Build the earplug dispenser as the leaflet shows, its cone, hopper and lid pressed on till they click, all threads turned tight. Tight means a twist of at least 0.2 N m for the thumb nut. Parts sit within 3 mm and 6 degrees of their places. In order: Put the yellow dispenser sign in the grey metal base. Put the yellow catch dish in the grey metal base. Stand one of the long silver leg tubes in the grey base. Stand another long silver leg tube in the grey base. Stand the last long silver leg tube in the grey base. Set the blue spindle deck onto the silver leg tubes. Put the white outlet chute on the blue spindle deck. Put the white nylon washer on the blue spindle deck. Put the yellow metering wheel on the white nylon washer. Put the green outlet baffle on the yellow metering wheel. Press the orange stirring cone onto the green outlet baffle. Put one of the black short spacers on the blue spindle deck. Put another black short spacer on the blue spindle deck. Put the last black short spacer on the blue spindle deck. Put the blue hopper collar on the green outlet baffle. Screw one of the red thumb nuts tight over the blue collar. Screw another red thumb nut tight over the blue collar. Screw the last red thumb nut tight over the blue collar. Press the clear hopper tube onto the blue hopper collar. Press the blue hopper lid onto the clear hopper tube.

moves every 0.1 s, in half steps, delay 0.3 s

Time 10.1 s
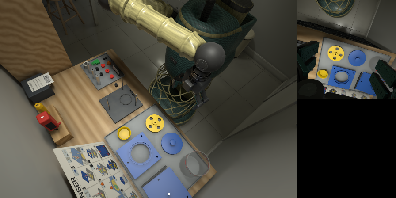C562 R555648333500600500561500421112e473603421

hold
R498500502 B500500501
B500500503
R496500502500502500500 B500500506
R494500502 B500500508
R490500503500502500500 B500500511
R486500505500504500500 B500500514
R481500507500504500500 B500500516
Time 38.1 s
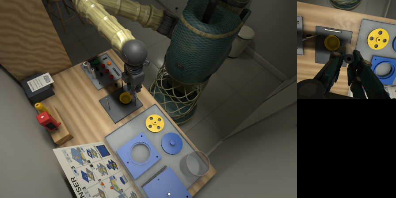C562 R500665349501600499550499414017e432620449

R502510500
R500510500
hold
R500502498
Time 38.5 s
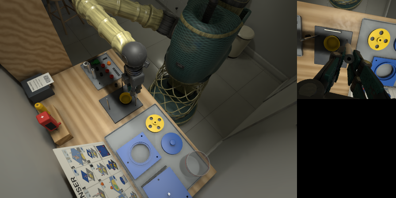C562 R500668349501600499550499414017e432621449

hold
R502502500
hold
R502502502
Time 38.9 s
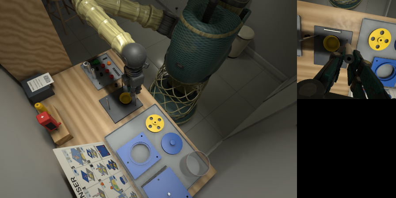C562 R500668349501600500550499414017e432621449

hold
R500502500
R500502500
R500502498
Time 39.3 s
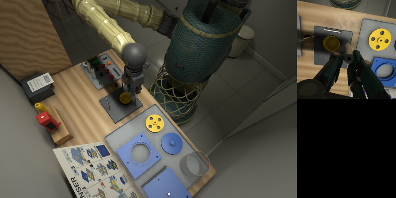C562 R500669349501600499550499414017e431621449

R502502498
R502502500
hold
hold
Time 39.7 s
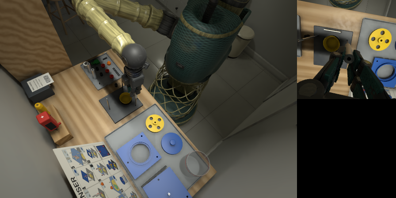C562 R500669349501600500550499414017e431622449

R500514500
R500534500
R500558500
R500572498
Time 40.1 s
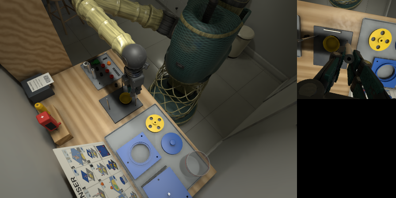C562 R500671349501600499550499414017e431622449

R502574498e487538489
R502570500
R500558500
R500542500
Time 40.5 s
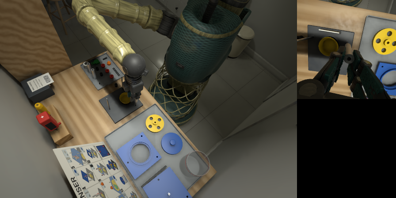C562 R500685349500600500550499414017e429628447

R502526500
R502514500
hold
hold
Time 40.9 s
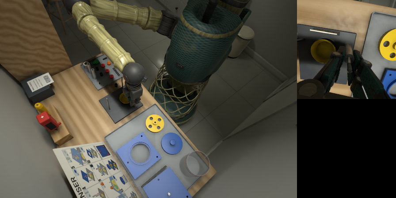C562 R500696349501600499550499414017e427633446

R500500498500500500511
hold
R502500500
hold
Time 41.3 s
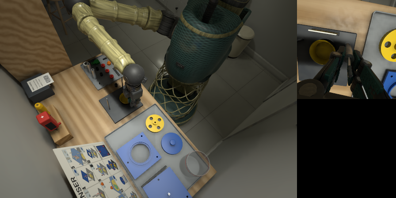C562 R500696349501600499550499414023e427633446

hold
hold
R500478500
R500456500
R502442500
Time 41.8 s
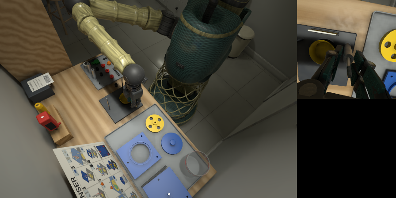C562 R500696349501600499550499414028e427633446

R500438500
R500436498
R500440502
R487454509
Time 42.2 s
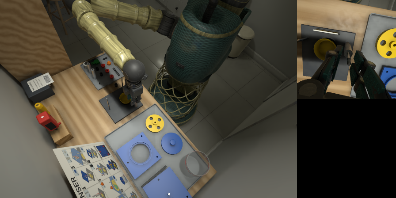C562 R500686349501600499550499414028e429628448

R473470520500500500516
R454482533e483514547
R441492542
R424502553
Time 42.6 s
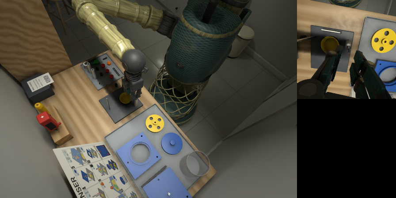C562 R498675350501600499550499414028e429624452

R411510564502500500500
R407516570
R407522568
R407526566e485550593
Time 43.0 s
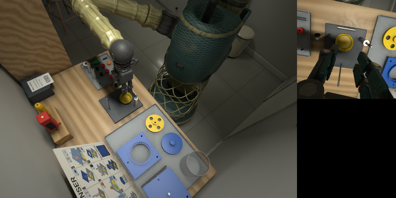C562 R483674361501600499550499414044e424630469

R407530566e490552591
R405532567e496548592
R409530566502500502500e498548586
R420530557
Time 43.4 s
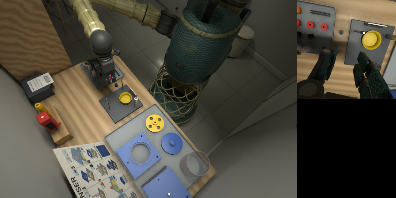C562 R462679376501600499550499414044e421641491

R435530546
R451524535
R466516524
R483508511
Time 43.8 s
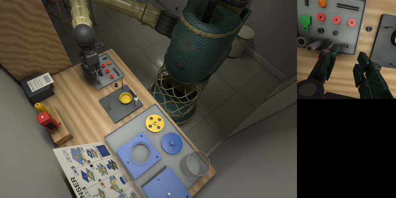C562 R443686390501600500550499414044e421650508

hold
R502500500
hold
R502500500500500502486
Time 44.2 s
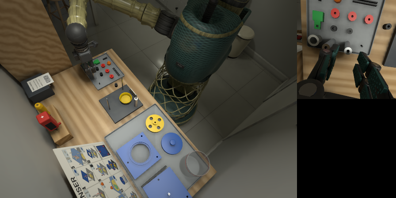C562 R437689394501600500550500414044e422652512

R500504498
R500512498
R502534500
R502552500
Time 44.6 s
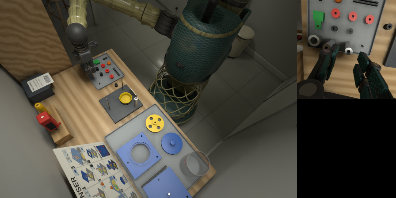C562 R437689394500600500550500414039e422653512

R502542500
R502518500
R502504498
hold
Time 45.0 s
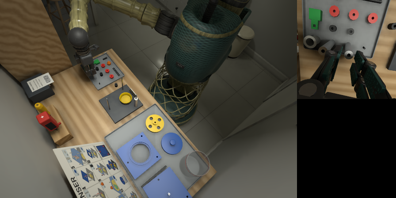C562 R437698394500600500550500414030e421655513

hold
R502500500500500500470
hold
hold
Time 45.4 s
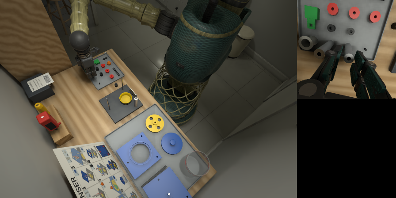C562 R437699394499600500550500414030e421655513

hold
hold
hold
R500482500
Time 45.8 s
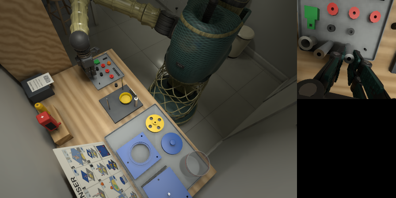C562 R437699394500600500550500414017e421655513

R502464496
R514450475
R527444452
R539438429e494456419
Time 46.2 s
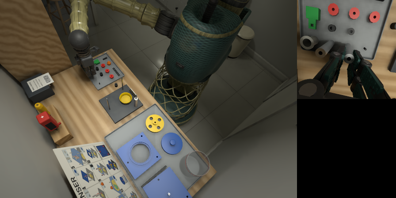C562 R437695394500600500550500414017e421654512

R546436415e495454405
R549436409
R549436409
R548438411498500500500
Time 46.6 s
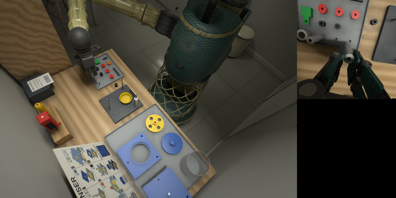C562 R444682380500600500550500414017e420645496

R548442411
R549450409
R548458411e523468405
R541470425
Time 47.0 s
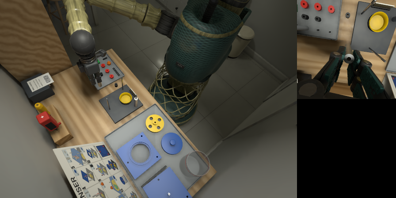C562 R455669360500600500550500414017e423633474

R532484442
R516496469
R505504490
R500504502
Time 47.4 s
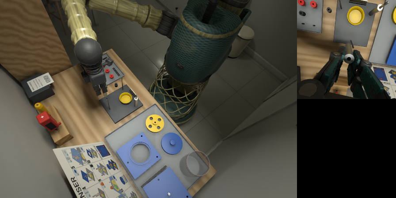C562 R464662343500600500550500414017e428626456

hold
hold
hold
R500500500
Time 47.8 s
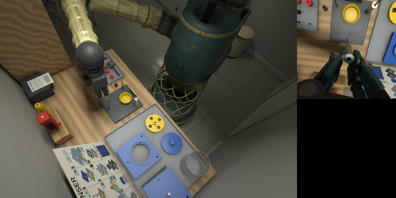C562 R464663342500600499550500414017e428627455

R500502500
R500504500
R500508500
R500510500
R500512500
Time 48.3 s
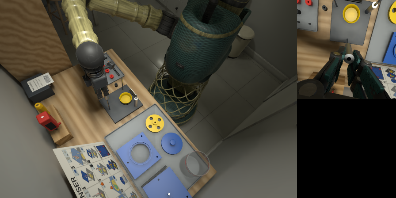C562 R464663342500600500550500414017e428627455

R502510500
R502510500
R502510500
R500512500
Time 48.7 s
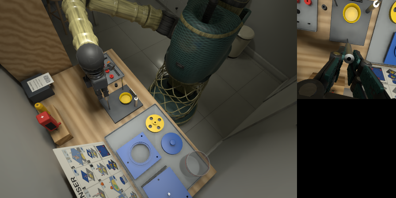C562 R464666342500600500550500414017e427628455

R500510500
hold
R500500498
R502500498
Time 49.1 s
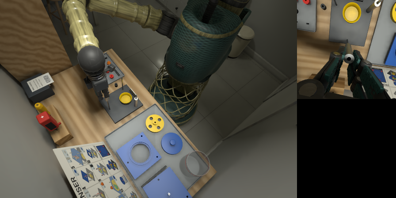C562 R464668342500600500550500414017e427629455

hold
R502500500
hold
R500500502
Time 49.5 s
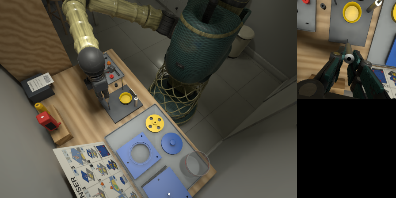C562 R464669342500600500550500414017e427629455

hold
R500502500
R502502498
R502502498
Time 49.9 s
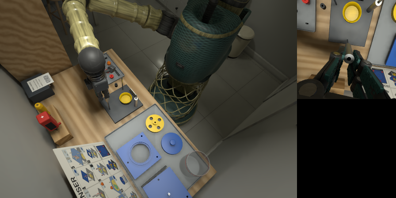C562 R464669342500600500550500414017e427629456

hold
hold
R500516500
R500534500
